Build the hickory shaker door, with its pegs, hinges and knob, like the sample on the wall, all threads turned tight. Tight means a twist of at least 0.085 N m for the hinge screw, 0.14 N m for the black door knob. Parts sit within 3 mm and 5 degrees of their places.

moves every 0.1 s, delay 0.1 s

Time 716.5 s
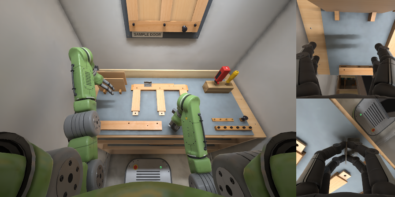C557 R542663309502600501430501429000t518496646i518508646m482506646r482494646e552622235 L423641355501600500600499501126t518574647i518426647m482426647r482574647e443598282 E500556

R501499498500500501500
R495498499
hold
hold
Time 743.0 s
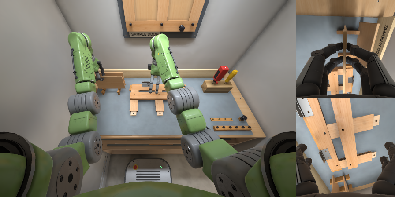C557 R509638369497599486483486402126t518410636i518590636m482590636r482410636e530590304 L418633378500600509499491600000t518505646i518490646m482490646r482505645e433597303 E500556

L532500487517502498500
L532500487517502498500
L532501488517502498500
L532503489517502498500
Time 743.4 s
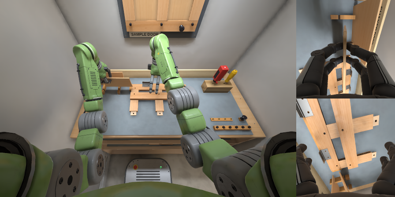C557 R509638369497599486483486402126t518410636i518590636m482590636r482410636e530589304 L430633375503595531502469595000t518505646i518490646m482490646r482505645e439613290 E500556

L532504489517502498500
L532505488517502498500
L531506488518502498500
L531507488518502498500
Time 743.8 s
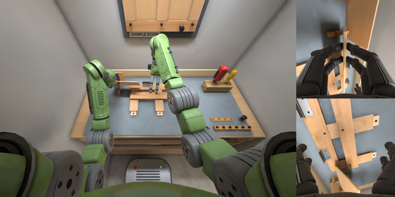C557 R509638369497599486483486402126t518410636i518590636m482590636r482410636e530589304 L444635371506584554503446584000t518505646i518490646m482490646r482505645e445628275 E500556

L532507488518502498500
L531507489518502498500
L531508489518502498500
L531508489518502499500
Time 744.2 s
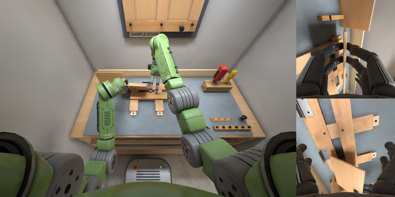C557 R509638370497599486483486402126t518410636i518590636m482590636r482410636e530589304 L459638367510564576504423564000t518505646i518490646m482490646r482505645e449639256 E500556

L531507489518502499500
L531507490518502498500
L531508490519502498500
L530508490519502498500
